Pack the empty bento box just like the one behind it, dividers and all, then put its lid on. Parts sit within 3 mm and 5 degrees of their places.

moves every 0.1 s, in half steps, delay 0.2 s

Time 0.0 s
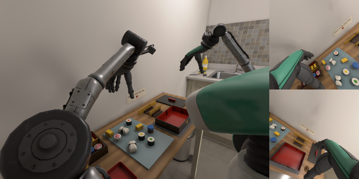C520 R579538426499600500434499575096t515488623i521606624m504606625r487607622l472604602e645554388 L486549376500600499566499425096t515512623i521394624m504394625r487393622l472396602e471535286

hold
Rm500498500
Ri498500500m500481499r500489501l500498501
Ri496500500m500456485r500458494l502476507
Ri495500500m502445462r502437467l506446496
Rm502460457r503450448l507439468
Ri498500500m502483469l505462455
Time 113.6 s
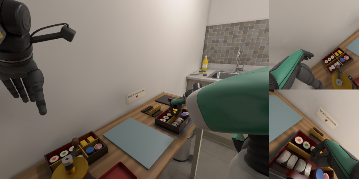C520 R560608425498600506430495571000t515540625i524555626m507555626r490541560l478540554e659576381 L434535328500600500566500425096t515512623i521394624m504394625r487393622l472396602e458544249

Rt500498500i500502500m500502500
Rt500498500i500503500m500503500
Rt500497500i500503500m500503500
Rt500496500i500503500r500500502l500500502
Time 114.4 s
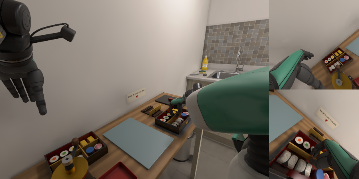C520 R560608425498600505430495571010t515535625i524559626m507560626r490541561l478540555e659576381 L434535328500600500566500425096t515512623i521394624m504394625r487393622l472396602e458544249

R500478500r500500502l500500502
R496464506t500498500i500502499m500502499r500500502
R488454515r500501501
R474458535i500502500r500501501l501500501
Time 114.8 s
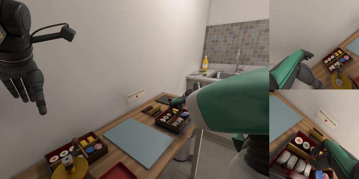C520 R560608425498600505430495571011t515534624i524560626m507560626r490539564l478540557e659575381 L434535328500600500566500425096t515512623i521394624m504394625r487393622l472396602e458544249

R455472559497502499500
R442490574495504498500e432460548 Le500502500
R438498580496506499500l500499501
R440500581497506499500
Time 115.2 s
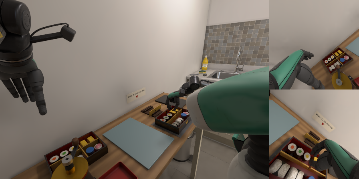C520 R555599432498600505430496571015t515532624i524562625m507562625r490540566l479540559e652571387 L434535328500600500566500425096t515512623i521394624m504394625r487393622l472396602e458544249

R441504579497506499500
R446508568
R458516555500504500500
R472516536500502500500e464490513
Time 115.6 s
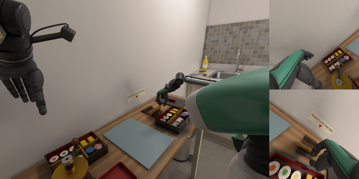C520 R543599448500600501432499574015t515532624i524561626m507562625r490540566l479539560e636564396 L434535328500600500566500425096t515512623i521394624m504394625r487393622l472396602e458544249

R489510517
hold
hold
hold
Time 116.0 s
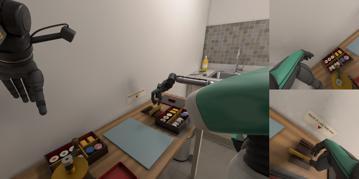C520 R536602456500600500433500574015t515532624i524561626m507562625r490540566l479539560e627562399 L433536328500600500566500425096t515512623i521394624m504394625r487393622l472396602e458544249

hold
R500516500
R502532499500502500500
R503538501
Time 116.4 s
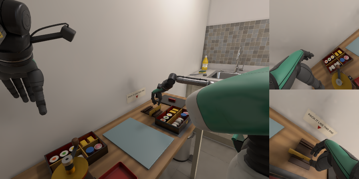C520 R537602456500600500433500575015t515532624i524561626m507562625r490540566l479539560e628563399 L434535328500600500566500425096t515512623i521394624m504394625r487393622l472396602e458544249

R500530500
R499518498
hold
hold
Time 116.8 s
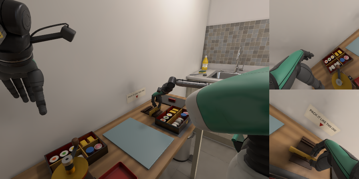C520 R537607456500600500434500575015t515532624i524561626m507562625r490540566l479539560e628565399 L434535328500600500566500425096t515512623i521394624m504394625r487393622l472396602e458544249

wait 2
Rt500503500i500497500m500498500
Rt500505500i500495500m500496500
Ri500494500m500496500
Rt500505500i500494500m499495500
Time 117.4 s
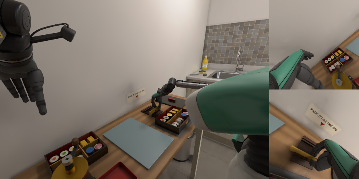C520 R537609456500600500434500575014t515532624i524561626m507561625r490540566l479539560e628565399 L434535328500600500566500425096t515512623i521394624m504394625r487393622l472396602e458544249

Rt500504500i500494500m500495500
Rt500504500i500495499m500495500
Rt500501499i499498499m500500499
Rt501506498i499497499m499499499r500500499l500500499
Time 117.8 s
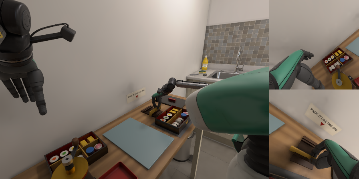C520 R537609456500600500434500575003t515538624i524555626m506556625r490540566l479539560e628565399 L434535328500600500566500425096t515512623i521394624m504394625r487393622l472396602e458544249

R500494500t501507497r500500497l501500497
R502466499m500498499
R503438497500498500500t501506498i499496498r500500497l501500497
R509432490500488500500r500500497l500500498
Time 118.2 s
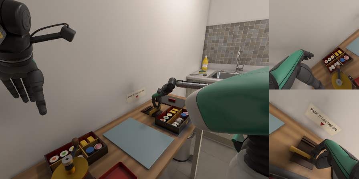C520 R537609456500600500434500575001t515538624i524553626m506556625r490540565l478539559e628565399 L434535328500600500566500425096t515512623i521394624m504394625r487393622l472396602e458544249

R517446483498478501500l500501498
R521464482498468501500
R519480482500464500500r500501498l500501498
R518492485500460500500e518504496
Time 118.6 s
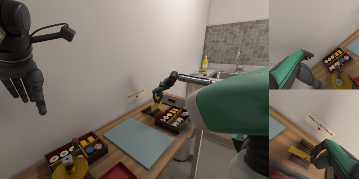C520 R538598455500600500430500572001t515539624i524553625m506556625r490540561l479539556e630563398 L434535328500600500566500425096t515512623i521394624m504394625r487393622l472396602e458544249

R517494483498460501500e516504496
R517496483498460501500e514504497
R519500482500460500500e510508498
R520498484500458500500e508506497
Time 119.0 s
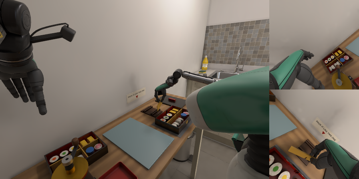C520 R542594451500600500412500548001t515539624i524553625m506556625r490541559l479540553e633564397 L434535328500600500566500425096t515512623i521394624m504394625r487393622l472396602e458544249

R519498482498458501500
R519498482498460501500
R518500481500460500500
R519498482500460500500
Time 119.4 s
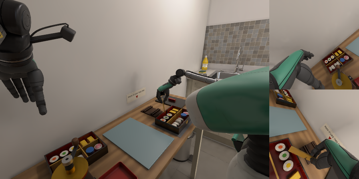C520 R546594448500600500403500525001t515539624i524553625m506556625r490541559l479540553e635565396 L434535328500600500566500425096t515512623i521394624m504394625r487393622l472396602e458544249

R519500482500458500500
R519500482497458499500
R517500483499460498500
R517498483500460500500
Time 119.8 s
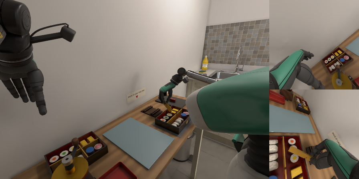C520 R549594444500600500400500497001t515539624i524553625m506556625r490541559l479540553e635566396 L434535328500600500566500425096t515512623i521394624m504394625r487393622l472396602e458544249

R519500482500460500500
R519500482498460501500e491494503
R519500482497460499500
R517500483499460498500
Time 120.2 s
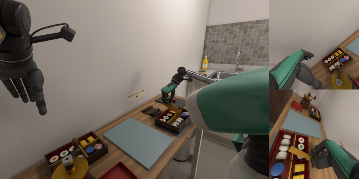C520 R554594440500600500406500465001t515539624i524553625m506556625r490541559l479540553e633567397 L434535328500600500566500425096t515512623i521394624m504394625r487393622l472396602e458544249

R518502481500460500500
R522506477500470500500
R525510476500482500500
R519508482
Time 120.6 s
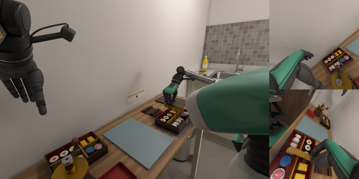C520 R557595437500600500420500440001t515539624i524553625m506556625r490541559l479540553e631566398 L434535328500600500566500425096t515512623i521394624m504394625r487393622l472396602e458544249

hold
hold
hold
R501506497497502510500
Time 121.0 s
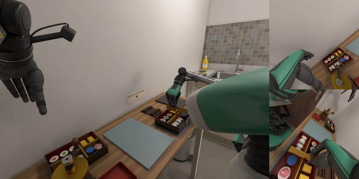C520 R561596433500600500425500434001t515539624i524553625m506556625r490541559l479540553e634567397 L434535328500600500566500425096t515512623i521394624m504394625r487393622l472396602e458544249

R505510496496504518500
R508516497495504517500
R504516499
R501514497
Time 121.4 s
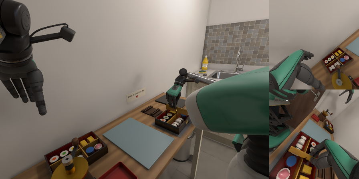C520 R561597433496600499425496434001t515539624i524553625m506556625r490541559l479540553e637569396 L433536328500600500566500425096t515512623i521394624m504394625r487393622l472396602e458544249

R502506495
R503504497499500498500
R500508500496500495500
R499514503494500494500
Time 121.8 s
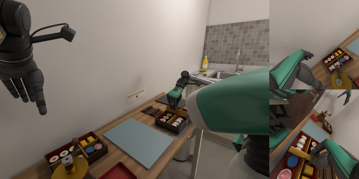C520 R561600433491600498424491435001t515539624i524553625m506556625r490541559l479540553e639570395 L434535328500600500566500425096t515512623i521394624m504394625r487393622l472396602e458544249

R499518503494500494500
R498512501t501505499i499497499m499497499r500501500
hold
hold
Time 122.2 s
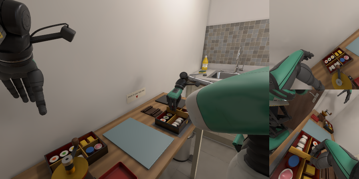C520 R561602433494600495424492436000t515539624i524553625m506555625r490541559l479540553e637571396 L434535328500600500566500425096t515512623i521394624m504394625r487393622l472396602e458544249

hold
hold
hold
R501508502
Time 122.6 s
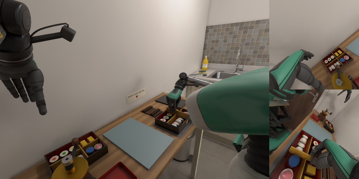C520 R561603433495600494424492436001t515539624i524553625m506555625r490542559l479540553e637571396 L434535328500600500566500425096t515512623i521394624m504394625r487393622l472396602e458544249

R501518502497498499500
R501522502
R500518500
R500512500
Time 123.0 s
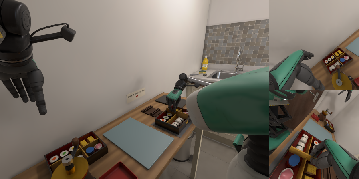C520 R561604433495600494424492436001t515539624i524553625m506555625r490542559l479540553e636571397 L434535328500600500566500425096t515512623i521394624m504394625r487393622l472396602e458544249

R502508499
hold
hold
R499500498
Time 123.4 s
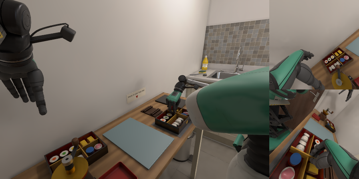C520 R561608433495600493424492435001t515539624i524553626m506555625r490542559l479540553e636572397 L434535328500600500566500425096t515512623i521394624m504394625r487393622l472396602e458544249

hold
Rt501504499i499498499m500498499
Rt500501500i500499500m500499500
Rt500499500i500501500m500501500
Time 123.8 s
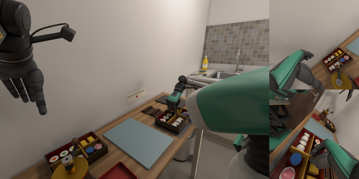C520 R561608433495600493424492435001t515539624i524553626m506555625r490542559l479540553e636572397 L434535328500600500566500425096t515512623i521394624m504394625r487393622l472396602e458544249

Rt500499500i500501500
Rt500498500i500502500m500502500
Rt500498500i500503500m500503500
Rt500498500i500503500
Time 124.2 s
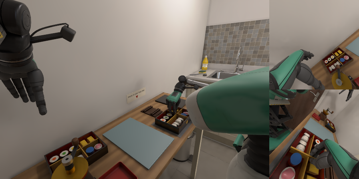C520 R561608433495600493424492435003t514537625i524554626m506556625r490542559l479540553e636572397 L434535328500600500566500425096t515512623i521394624m504394625r487393622l472396602e458544249

Ri500504500r500499503l500499502
Rr500499505l500499504
hold
R500498500r500499503l500500504
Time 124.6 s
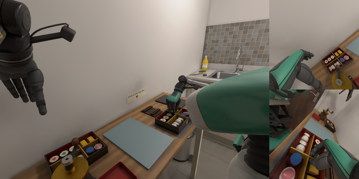C520 R561608433495600493424492435008t514535625i524558626m506559625r490541560l479540554e636572397 L434535328500600500566500425096t515512623i521394624m504394625r487393622l472396602e458544249

R500486500t501499500m501500500r500500502l500500502
R501474504t501497500i500502500m501502500e499486498
R506474521501504502500t500492500i500507500m500508500l501500501
R508484540500510500500t500491500i500508500m500509500
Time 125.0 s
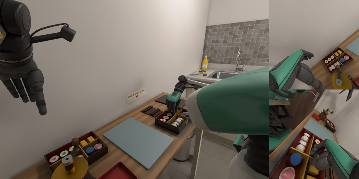C520 R561607433496600493424492435010t515535624i524559626m506559625r491540565l478539559e636572397 L434535328500600500566500425096t515512623i521394624m504394625r487393622l472396602e458544249

R509494542500522500500
R507498531502532499500t500497500i500503500
R507498525502538499500
R507498525502540499500
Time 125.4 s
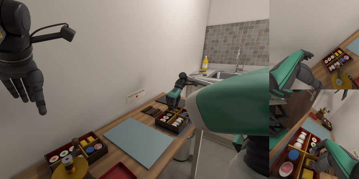C520 R562604439495600493420491441026t515526624i524567626m506568625r491540566l479539560e634570397 L434535328500600500566500425096t515512623i521394624m504394625r487393622l472396602e458544249

R507498525502540499500
R507500525502540499500
R505500526502540499500
R505500526502540499500
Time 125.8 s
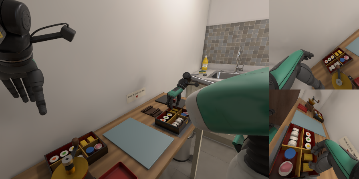C520 R564604444494600495407492465028t515525624i524568626m506568625r491540566l479539560e639571395 L434535328500600500566500425096t515512623i521394624m504394625r487393622l472396602e458544249

R506498523502540499500
R506498523500538500500
R507498525499538498500
R505500526501538497500
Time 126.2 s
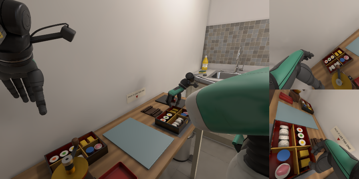C520 R565604450493600498401493492028t515525624i524568626m506569625r491540566l479539560e643572393 L434535328500600500566500425096t515512623i521394624m504394625r487393622l472396602e458544249

R505500526502540499500
R504500524502540499500
R506498523502540499500
R506498523501538497500
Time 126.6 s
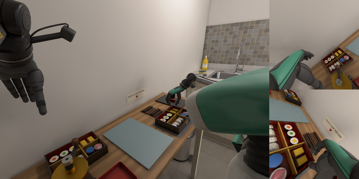C520 R566604454494600499401494516028t515525624i524568626m506569625r491540566l479539560e646572391 L434535328500600500566500425096t515512623i521394624m504394625r487393622l472396602e458544249

R505500526499538498500
R505500526500540500500e503494501
R505500526500540500500e502492499
R507498525502540499500
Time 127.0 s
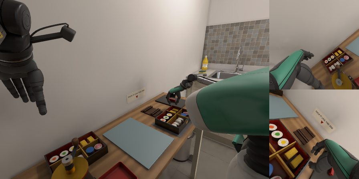C520 R567604460495600501411495545028t515525624i524568626m506569625r491540566l479539560e647572391 L434535328500600500566500425096t515512623i521394624m504394625r487393622l472396602e458544249

R504500524501538497500
R505498526499538498500
R505498526499540498500
R505500526499540498500
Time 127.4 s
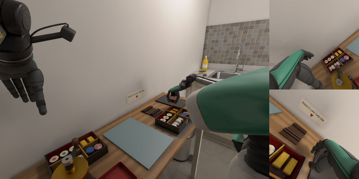C520 R568604466496600503427495568028t515525624i524568626m506568625r491540566l479539560e647571391 L434535328500600500566500425096t515512623i521394624m504394625r487393622l472396602e458544249

R504500524501540497500
R505500526499540498500
R505498526500538500500
R505498526500538500500
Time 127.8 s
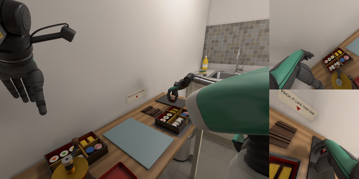C520 R569604471498600503449497586028t515525624i524568626m506569625r491540566l479539560e644570392 L434535328500600500566500425096t515512623i521394624m504394625r487393622l472396602e458544249

R505498526499540498500
R504500524499540498500e469484515
R505500526501540497500
R507498525502538499500
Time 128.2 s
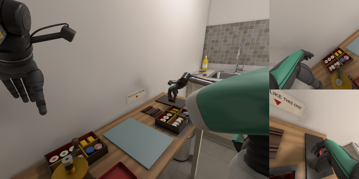C520 R570604476498600502471497596028t515525624i524568626m506569625r491540566l479539560e640569395 L434535328500600500566500425096t515512623i521394624m504394625r487393622l472396602e458544249

R507500525500538500500
R507500525500540500500
R505500526499540498500
R503502525499538498500
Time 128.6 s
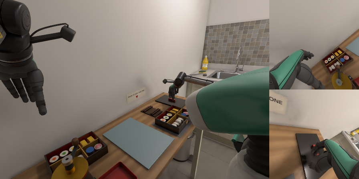C520 R572604482499600502502498600028t515525624i524568626m506569625r491540566l479539560e633566397 L434535328500600500566500425096t515512623i521394624m504394625r487393622l472396602e458544249

R504502524499538498500
R505500526500540500500
R506502528500540500500
R505504526500538500500
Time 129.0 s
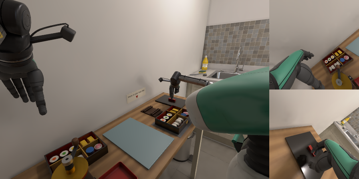C520 R572604486500600502526498597028t515525624i524568626m506569625r491540566l479539560e624565400 L434535328500600500566500425096t515512623i521394624m504394625r487393622l472396602e458544249

R505504526500538500500e428494507
R504506524500538500500
R504510522500534500500
R505520519499526498500
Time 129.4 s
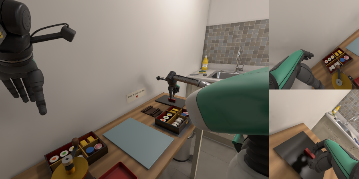C520 R574605491500600501551500586028t515525624i524568626m506569625r491540566l479539560e611565402 L434535328500600500566500425096t515512623i521394624m504394625r487393622l472396602e458544249

R505514513499514498500
R502506506
hold
hold
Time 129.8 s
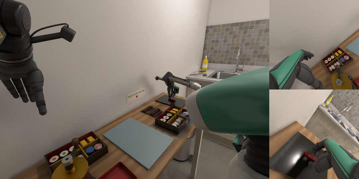C520 R574608496501600499569500572028t515525624i524568626m506569625r491540566l479539560e596567401 L433536328500600500566500425096t515512623i521394624m504394625r487393622l472396602e458544249

hold
hold
R505514502503502501500
R510528505
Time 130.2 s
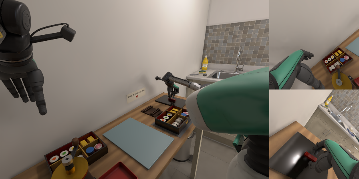C520 R575608496501600499569500572028t515525624i524568626m506569625r491540566l479539560e595567401 L434535328500600500566500425096t515512623i521394624m504394625r487393622l472396602e458544249

R510524503501502502500
R505510502
hold
hold
